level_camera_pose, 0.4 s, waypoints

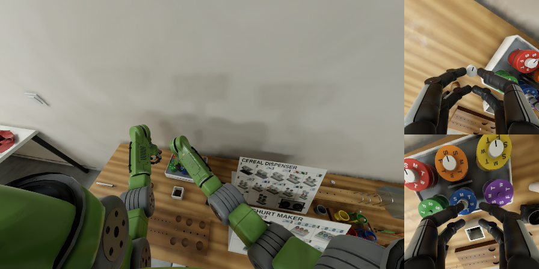R -101 757 358, 0 100 1, 90 0 -44, 26, tips 18 -20 146, 18 21 147, -18 21 146, -18 -21 147. L -290 733 407, 0 100 0, 96 0 28, 17, tips 18 16 146, 18 -17 146, -18 -6 143, -18 8 143. Base. Camera 878, 0 77 64, 100 0 0
R475689340500600501590500456026t500500500i500500500m500500500r500500500 L427683352500600500596500528017t500500500i500500500m500500500r500500500 B500500500

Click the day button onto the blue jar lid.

R475691339500600500590500456027t500499501i500499500 L427683352500600500596500528003t500494498i500509497
